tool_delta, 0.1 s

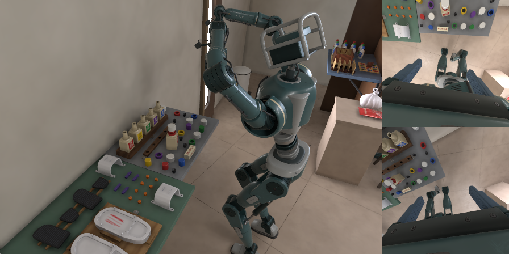R 156 522 1508, 0 100 0, 56 0 83, 110. L 112 505 1099, 0 100 0, 56 0 83, 110. Base. Camera 985, 1 58 81, 100 -1 0

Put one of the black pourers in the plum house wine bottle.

R499500499500500500500 L499500500 B538466517
